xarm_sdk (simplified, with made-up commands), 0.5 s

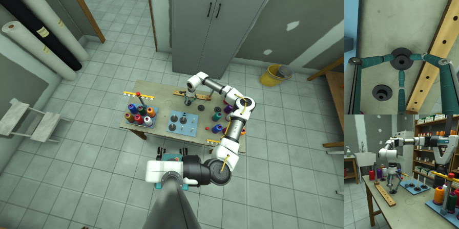R 598 -135 26, 0 0 -100, 91 -42 0, 43, tips 0 -28 199, 25 15 199, -24 14 199. Base. Camera 77 -5 1032, 36 2 -93, 3 -100 0
arm.set_servo_cartesian([598.4, -135.2, 26.3, 179.9, 0.1, 65.3])
arm.set_gripper_position(211)
arm.move_thumb(0.0, -28.2, 199.3)
arm.move_index(24.7, 14.5, 199.5)
arm.move_middle(-23.8, 13.8, 199.4)
base.move(0.0, 0.0, 0.0)

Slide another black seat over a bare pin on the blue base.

arm.set_servo_cartesian([598.4, -135.1, 18.0, 180.0, 0.1, 65.8])
arm.set_gripper_position(137)
arm.move_thumb(0.0, -19.9, 199.3)
arm.move_index(17.4, 10.0, 199.5)
arm.move_middle(-16.6, 9.1, 199.4)
base.move(0.0, 0.1, 0.0)
